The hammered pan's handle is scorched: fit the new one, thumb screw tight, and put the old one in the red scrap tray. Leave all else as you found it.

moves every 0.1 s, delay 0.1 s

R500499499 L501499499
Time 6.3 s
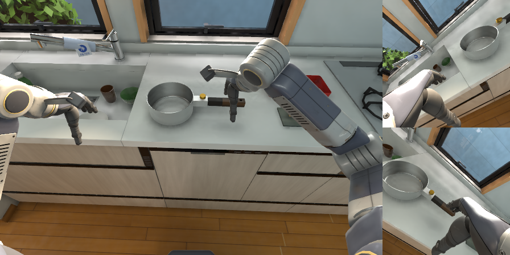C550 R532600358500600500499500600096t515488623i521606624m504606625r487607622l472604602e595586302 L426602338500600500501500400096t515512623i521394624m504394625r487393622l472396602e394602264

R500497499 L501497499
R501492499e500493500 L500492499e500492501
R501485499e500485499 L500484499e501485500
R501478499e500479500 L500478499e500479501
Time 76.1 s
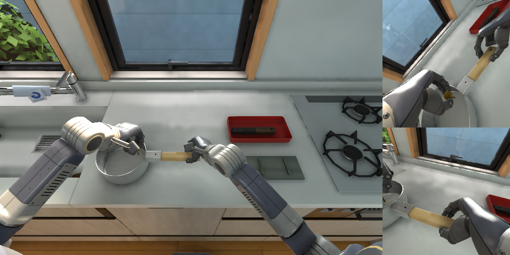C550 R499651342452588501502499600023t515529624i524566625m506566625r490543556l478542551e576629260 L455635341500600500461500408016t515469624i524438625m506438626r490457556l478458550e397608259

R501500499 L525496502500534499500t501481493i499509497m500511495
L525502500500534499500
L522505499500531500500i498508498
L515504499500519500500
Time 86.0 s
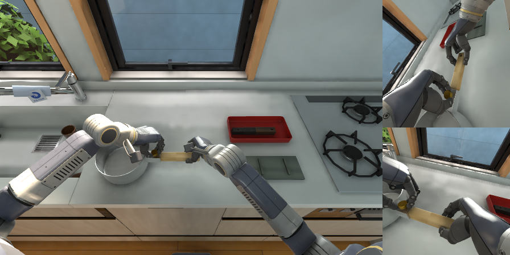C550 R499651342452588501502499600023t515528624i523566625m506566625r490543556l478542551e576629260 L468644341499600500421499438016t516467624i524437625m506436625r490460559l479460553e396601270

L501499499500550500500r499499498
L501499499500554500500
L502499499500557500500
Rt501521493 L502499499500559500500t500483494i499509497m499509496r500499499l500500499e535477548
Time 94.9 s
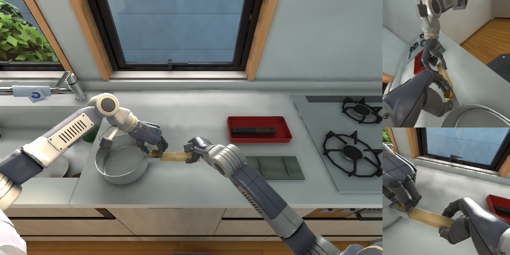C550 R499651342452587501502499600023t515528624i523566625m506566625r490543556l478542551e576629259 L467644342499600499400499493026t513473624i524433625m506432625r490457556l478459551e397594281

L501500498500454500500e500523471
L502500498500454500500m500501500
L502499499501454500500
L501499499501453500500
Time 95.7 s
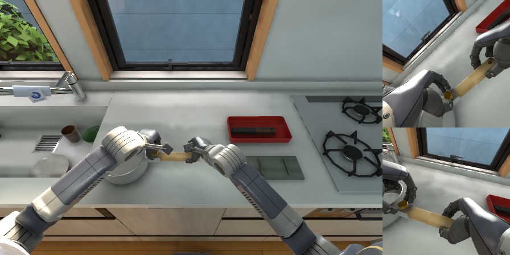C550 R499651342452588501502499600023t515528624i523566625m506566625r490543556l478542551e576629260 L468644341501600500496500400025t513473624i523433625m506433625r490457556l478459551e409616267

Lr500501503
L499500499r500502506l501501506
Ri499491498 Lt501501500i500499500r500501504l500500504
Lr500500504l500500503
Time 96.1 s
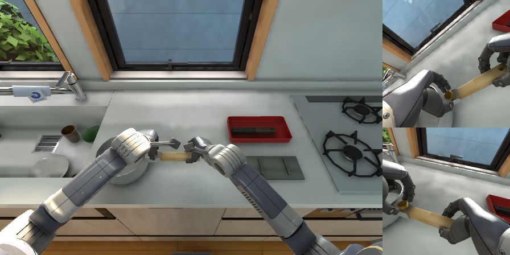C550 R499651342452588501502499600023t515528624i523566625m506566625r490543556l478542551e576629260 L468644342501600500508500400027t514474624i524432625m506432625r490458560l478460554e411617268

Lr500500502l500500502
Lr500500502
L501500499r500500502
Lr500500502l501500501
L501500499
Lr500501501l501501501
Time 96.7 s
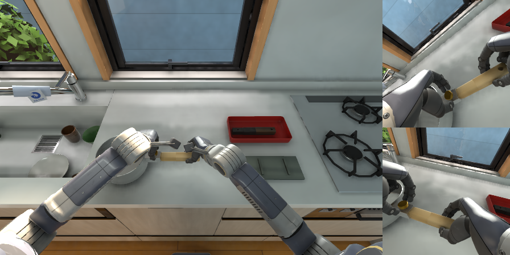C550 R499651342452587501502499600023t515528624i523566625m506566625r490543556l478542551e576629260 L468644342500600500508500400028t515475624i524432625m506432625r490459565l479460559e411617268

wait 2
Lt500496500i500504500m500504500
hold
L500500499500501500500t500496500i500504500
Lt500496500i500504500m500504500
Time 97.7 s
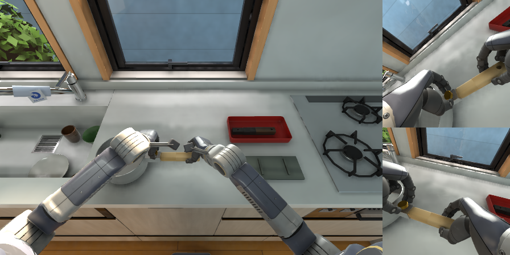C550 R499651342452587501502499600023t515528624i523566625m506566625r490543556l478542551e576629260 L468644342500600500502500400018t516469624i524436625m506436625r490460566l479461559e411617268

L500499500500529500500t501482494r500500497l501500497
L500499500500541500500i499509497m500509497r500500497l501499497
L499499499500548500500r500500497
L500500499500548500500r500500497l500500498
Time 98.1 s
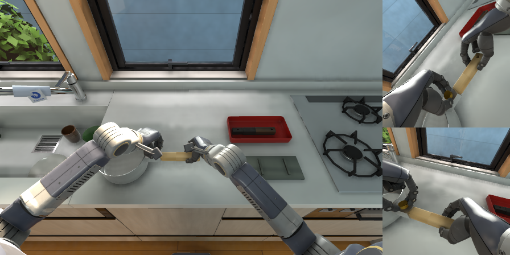C550 R499651342452587501502499600023t515528624i523566625m506566625r490543556l478542551e576629260 L468644342500600499453499412016t516468624i524437624m506437624r490460562l479461555e401610266

L500499500500547499500r500500497l500500498
L500499500500547499500
L500499500500548499500
L501499500500551500500t500482494r499499498l500499498
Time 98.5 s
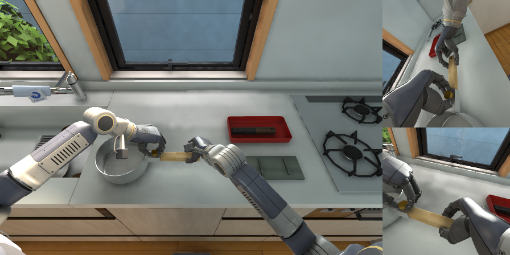C550 R499651342452587501502499600023t515528624i523566625m506566625r490543556l478542551e576629260 L468644342500600500406499465016t516468624i524437624m506437624r491460559l479460553e395597274

L501499499500555500500
L502499499500557500500e531480548
L502499499500558500500r500498499l500499499
L502499499500559500500
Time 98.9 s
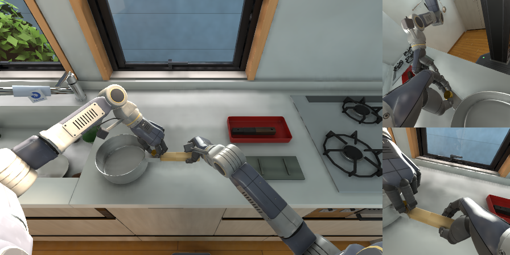C550 R499651342452588501502499600023t515528624i523566625m506566625r490543556l478542551e576629259 L468644342500600500412500547016t516468624i524437624m506437625r490459557l479459551e404591291

L502499498500559501500e546478539
L502499498500559501500
L501498498500559501500e542481524
L501498498500548501500
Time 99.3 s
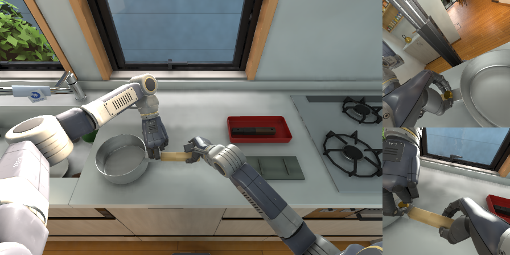C550 R499651342452588501502499600023t515528624i523566625m506566625r490543556l478542551e576629259 L468644342500600500482500598016t516468624i524437624m506437625r490458556l478459551e422582307

L500499499500526501500
L499499498500509501500
hold
hold
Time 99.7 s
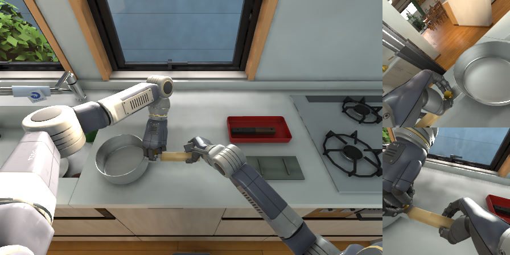C550 R499651342451587501502499600023t515528624i523566625m506566625r490543556l478542551e576629259 L468644342500600500516500599016t516468624i524437624m506437625r490458556l478459551e430578312

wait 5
L500498498
hold
hold
L500498499t499486495i498507498m500507497
L500498500500495500500t500495499i499502500m500503499
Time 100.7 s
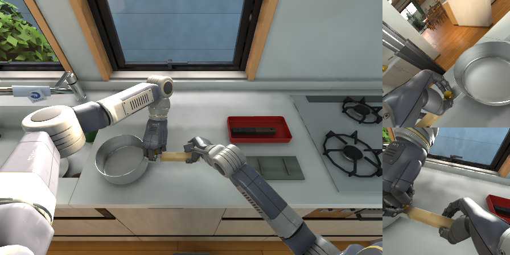C550 R499651342452587501502499600023t515528624i523566625m506566625r490543556l478542551e576629259 L468644342499600500516500599016t516468624i524437624m506437625r490458556l478459551e430578312

L499498500500476500500t500501500i500499500m500499500
L499499499501456500500t500502500i501498500m500498500e475509489
L498499498500447500500t501503500i501497500m500497500
L498499498500446499500i500497500
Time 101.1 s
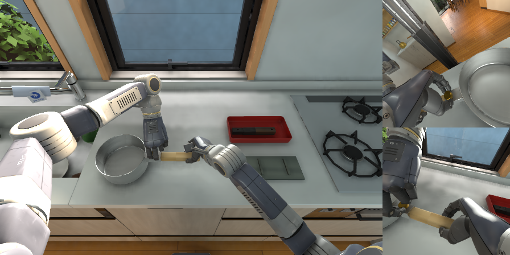C550 R499651342451587501502499600023t515528624i523566625m506566625r490543556l478542551e576629259 L468644342499600500470500596020t515470624i524436625m506434625r490458556l478459551e424580309

L499500498500446500500i500499500e459518468
L500500498500446500500
L500499498500446500500e464518459
L500499498501446500500
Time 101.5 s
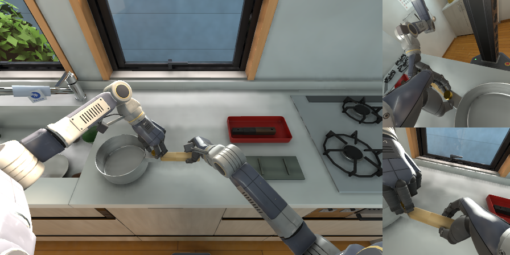C550 R499651342452587501502499600023t515528624i523566625m506566625r490543556l478542551e576629259 L468644342499600499409500542023t516472624i525434625m506433625r490458556l478459551e407589295

L500500497501447500500t500501500r500501501l500501501e474515458
L500500497500448500500
L501500498500450500500e493523465
L501499499500452500500r500500501
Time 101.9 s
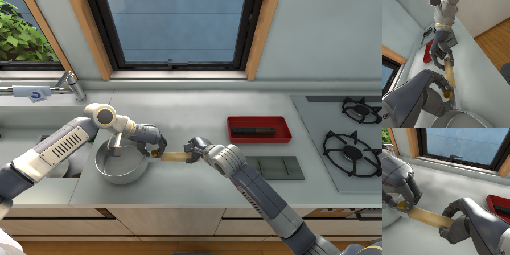C550 R499651342452587501502499600023t515528624i523566625m506566625r490543556l478542551e576629260 L468644342499600499407499463025t516473624i525434625m506432625r490459557l478460552e395595277

L501499499500453500500e508524478
L502499498500453500500
L502499499501452500500
L501500500501449501500
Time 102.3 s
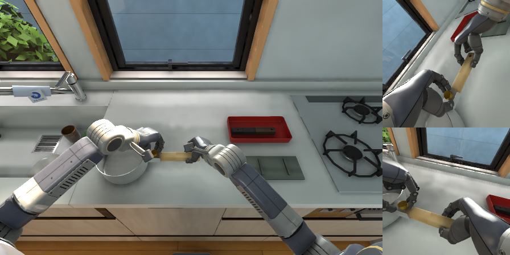C550 R499651342452587501502499600023t515528624i523566625m506566625r490543556l478542551e576629260 L468644341501600499455500411024t516473624i525434625m506432625r490459558l478460552e399607266

L501500500500454501500t500501500r500500501l500500501
L501500500500473501500i499499500m500499500r500500503l500500503
L500501500500490501500t499502500i499498500r500500504l501501503
L499501499l501501506
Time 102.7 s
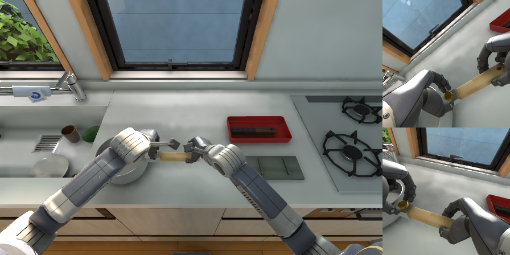C550 R499651342451587501502499600023t515528624i523566625m506566625r490543556l478542551e576629260 L468644342501600500507500400025t516473624i524434625m506432625r490459560l478460554e411617267

Ll501501504
Lr500500502l500500504
Lr500500502l500500502
hold
Lr500500502
hold
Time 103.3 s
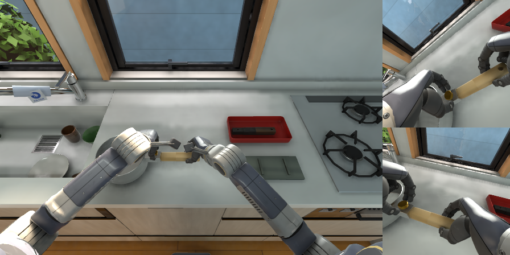C550 R499651342452587501502499600023t515528624i523566625m506566625r490543556l478542551e576629260 L468644342500600500507500400028t515475624i524432625m506432625r490459565l478461560e412618267

L501500499
Lr500501501
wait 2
L500500500t500496500i500503500m500505500
hold
Lm500505500
L499499499500501500500t500497500i500503500m500504500
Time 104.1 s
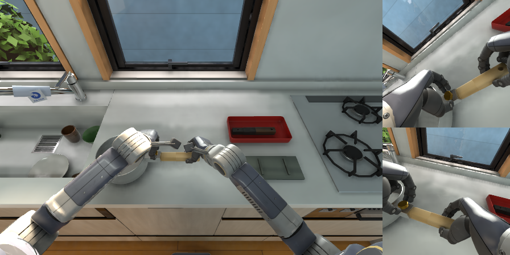C550 R499651342452587501502499600023t515528624i523566625m506566625r490543556l478542551e576629260 L468644342500600500507500400022t515472624i524434625m506435625r490460566l478461560e412618268

L499499499500503500500t500502500i500503500m500501500
Rt501521493i500491497 L500499499500505500500i500503501e494496500
L500500499500512500500t500496499i499500500m500503499e489493499
L500500499500521500500t501487497i499503499m500506498r500500498l501500498
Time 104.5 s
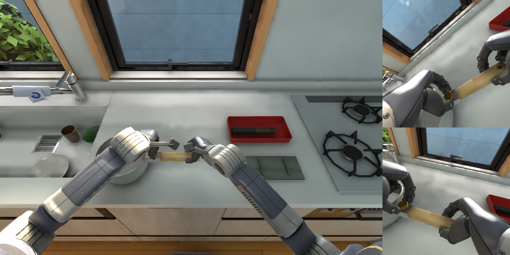C550 R499651342452587501502499600023t515528624i524566625m506566625r490543556l478542551e576629260 L468644342500600500503500400021t515473624i524437625m506437625r490460566l478461560e411617267

L500499499500535500500t502479494i499507497m499510496r500500497
L500500499500547500500t501480494i499508497l501500497
L500500499500550500500t500480494i499509497m499511496r500500497l501500497
L500499499500548499500t500481494r500500497
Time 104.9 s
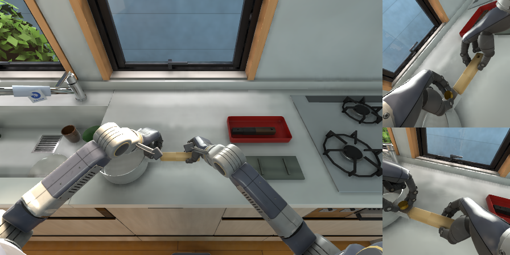C550 R499651342452588501502499600023t515528624i525566625m507566625r490543556l478542551e576629260 L468644342500600500453499412016t517469624i523437625m506439625r490460563l479461557e400609266

L500499500500547499500l500500498
L500499500500547499500t499482494r500500497l500500498
L500499500500549500500
L501499500500553500500r500499497l500499498
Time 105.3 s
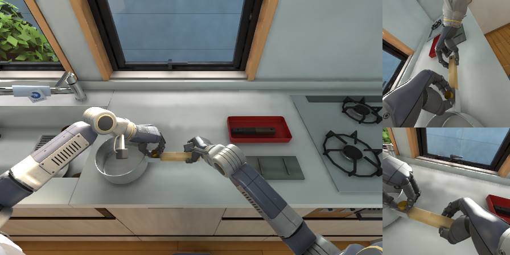C550 R499651342452588501502499600023t515528624i525566625m507566625r490543556l478542551e576629260 L468644342500600500406500465016t517469624i523437625m505439625r491460560l479461555e396597275

L501499500499556500500e527481547
L501499499499558500500
L501499499500559500500r499499498l500499498e540477546
L502499499500559500500
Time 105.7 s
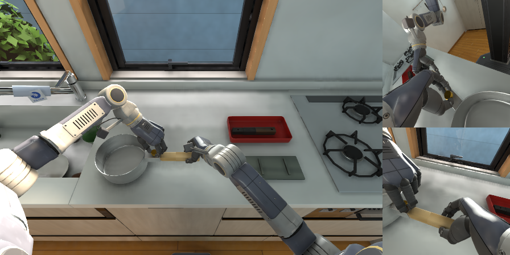C550 R499651342452588501502499600023t515528624i525566625m507566625r490543556l478542551e576629259 L468644342500600500412500547016t517469624i523437625m505439625r491459558l479460553e406590294

L502499499500559500500
L501499498500558501500t498482493r500498499l500499499e543479527
L501499498500556501500
L501498499500538501500
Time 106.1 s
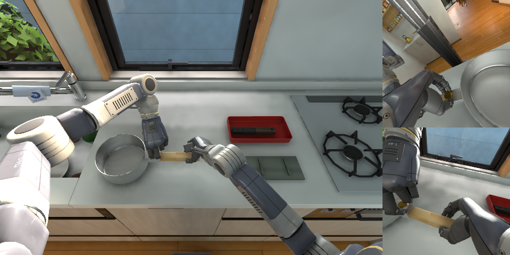C550 R499651342452588501502499600023t515528624i525566625m507566625r490543556l478542551e576629259 L468644342500600500481500598016t517469624i523437625m505439625r490458556l478459551e424581309

L501498499500516500500
hold
Lt498482494
hold
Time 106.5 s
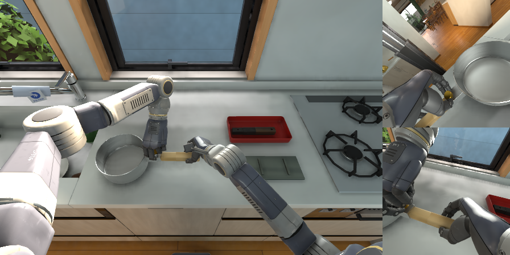C550 R499651342452587501502499600023t515528624i525566625m507566625r490543556l478542551e576629259 L468644342500600500517500599016t516469623i523437625m505439625r490457556l478458550e430578312

hold
hold
hold
hold
L499498498
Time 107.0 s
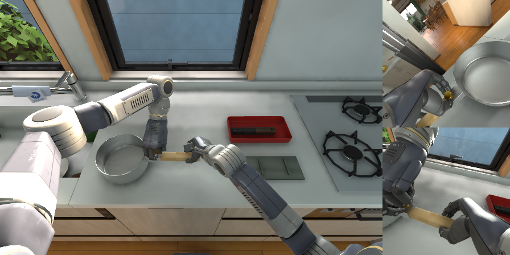C550 R499651342452587501502499600023t515528624i525566625m507566625r490543556l478542551e576629259 L468644342500600500516500599016t515469624i523438625m505439625r490457556l478458550e430578312

hold
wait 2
L500498499t499489497i499504499m500506497
L500498500500495500500t500499500i500501500m500501500
L500499500500475500500t500501500i500499500m500499500
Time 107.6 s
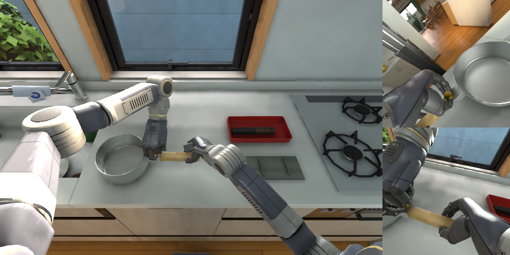C550 R499651342452587501502499600023t515528624i525566625m507566625r490543556l478542551e576629259 L468644342500600500516500599016t515469624i523438625m505439625r490457556l478458550e430578312

L500499499501456500500t500502500i500497500m500498500e476510489
L499499498501448500500t500503500i500496500m500497500
L498499498500446500500e461515476
L498499498500446500500i500499500m500498500
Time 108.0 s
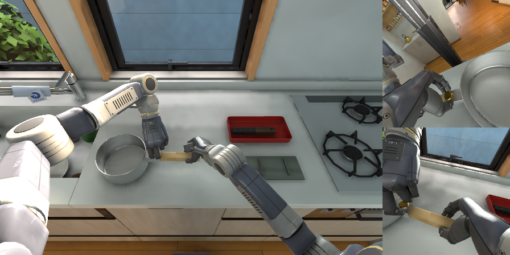C550 R499651342452587501502499600023t515528624i525566625m507566625r490543556l478542551e576629259 L468644342499600500461500592022t514472624i523435625m505436626r490457556l478458550e420583306

L499500498500446500500
L500500498500446499500m500500499e464520459
L500499498500446499500
L500499497500447500500
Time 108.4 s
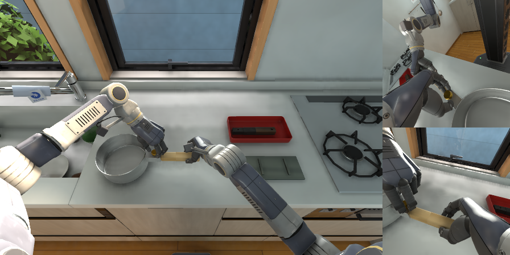C550 R499651342452588501502499600023t515528624i525566625m507566625r490543556l478542551e576629259 L468644342500600500403500522025t514474624i523434625m505433626r490457556l478458550e400593285

L501500497500448500500
L501500498500450500500e493521464
L501500498500452500500
L501500498500453500500e508523478
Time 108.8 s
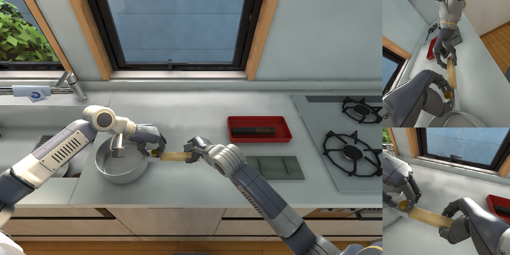C550 R499651342452588501502499600023t515528624i525566625m507566625r490543556l478542551e576629260 L468644342500600499411500455025t514474624i523434625m505433625r490457556l478458550e396600272

L502499499500453500500
L502499499500451501500
L501499499500449501500
L500499500501454501500m500498500r500501502l500501501
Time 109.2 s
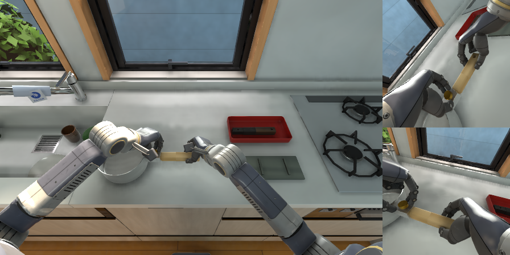C550 R499651342452588501502499600023t515528624i525566625m507566625r490543556l478542551e576629260 L469644341501600500473500404025t514474624i523434625m505433625r490457556l478458550e407615265

L500500500500473501500
L500501500500490501500t501501500i500499500r500503503l501502505
Rt502521493i498491497m499489495 Li500498500m501499500r500501505l501501504
Lr500501504
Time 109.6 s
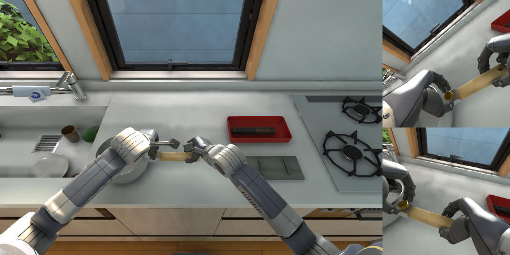C550 R499651342452587501502499600023t515528624i525566625m507566625r490543556l478542551e576629260 L468644342501600501508501400026t514474624i523434625m505432625r490458558l478459552e412618267

Ll500501505
Lr500500502
Lr500500502
Lr500500502
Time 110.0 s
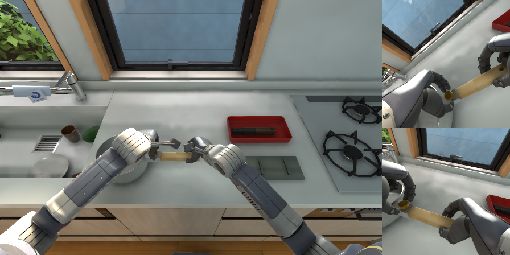C550 R499651342452588501502499600023t515528624i524566625m506566625r490543556l478542551e576629260 L468644342500600501508501400028t515475624i523432625m506431625r490459562l478461558e413618267

L500500499r500500502
Lr500500502
Lr500500502
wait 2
L500500500t500496500i500504500m500505500
hold
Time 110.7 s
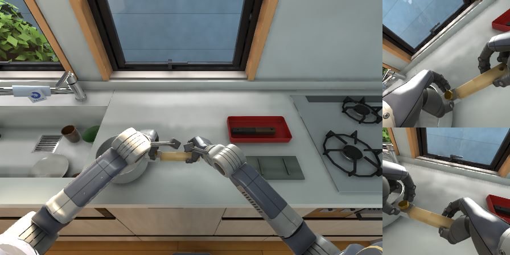C550 R499651342452588501502499600023t515528624i524566625m506566625r490543556l478542551e576629260 L468644342500600500507500400028t515475624i523432625m506431625r490459566l478461559e413618267

L500500500500501500500m500505500
Lt500497500i500504500m500504500
L500499499500502500500t500501500i500499500m500501500
L500499499500505500500t500493498i500502499m500503498r500500499l501500499
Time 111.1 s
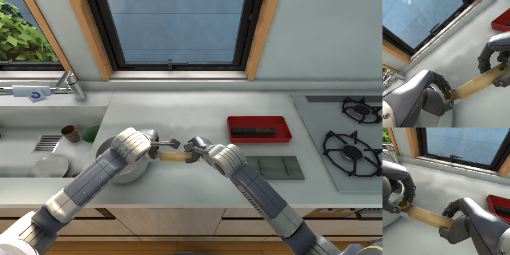C550 R499651342452587501502499600023t516528624i524566625m506566625r490543556l478542551e576629260 L468644342500600500506500400020t515471624i524436625m506437626r490459566l478461559e412618267

L500500498500512500500t501485496i499506498m500507497r500500497l501499497
L500499499500521500500t502479493i499509497m500509496e482489497
L500499499500535500500t501482494r500500497
L500500499500547500500t501482494i499510497m499510496r500500497l500500498
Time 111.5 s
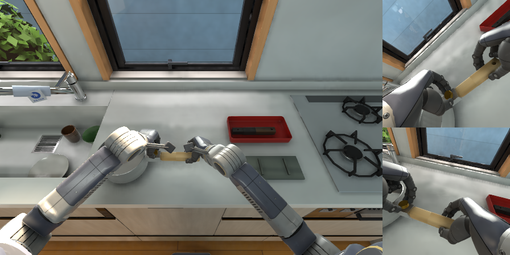C550 R499651342452587501502499600023t516528624i524566625m506566625r490543556l478542551e576629260 L468644342500600500487500401017t516469624i523436625m506438625r490459563l479460557e408615266

L500500499499550500500t500482494l500500498
L500499499499548500500r500500497l500500498
L500499500500547499500r500500497l500499498
L500499500500548499500
